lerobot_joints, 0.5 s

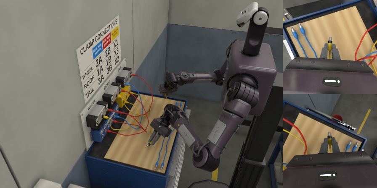R joints 9 28 -29 110 -8 -103 97, 476 -243 93, 24 -44 -87, -87 -49 0, 13. L joints 21 37 -61 110 11 -98 108, 458 183 63, 39 43 -81, 85 -51 14, 12. Torso joints 945. Base. Camera 233 1131 1085, 23 -78 -58, -96 -29 0
{"right_j1.pos": 8.8, "right_j2.pos": 27.5, "right_j3.pos": -29.0, "right_j4.pos": 109.6, "right_j5.pos": -8.3, "right_j6.pos": -103.5, "right_j7.pos": 97.0, "right_grip.pos": 12, "left_j1.pos": 21.5, "left_j2.pos": 36.5, "left_j3.pos": -61.0, "left_j4.pos": 109.7, "left_j5.pos": 11.0, "left_j6.pos": -98.5, "left_j7.pos": 107.9, "left_grip.pos": 11, "t1.pos": 944.9, "forward.pos": 0.0, "left.pos": 0.0, "turn_left.pos": 0.0}

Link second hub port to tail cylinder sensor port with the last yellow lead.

{"right_j1.pos": 8.9, "right_j2.pos": 20.6, "right_j3.pos": -18.6, "right_j4.pos": 114.5, "right_j5.pos": -19.4, "right_j6.pos": -101.3, "right_j7.pos": 78.9, "right_grip.pos": 0, "left_j1.pos": 29.0, "left_j2.pos": 34.9, "left_j3.pos": -71.2, "left_j4.pos": 113.4, "left_j5.pos": 6.7, "left_j6.pos": -87.1, "left_j7.pos": 109.2, "left_grip.pos": 0, "t1.pos": 945.3, "forward.pos": -0.1, "left.pos": 0.0, "turn_left.pos": 0.0}
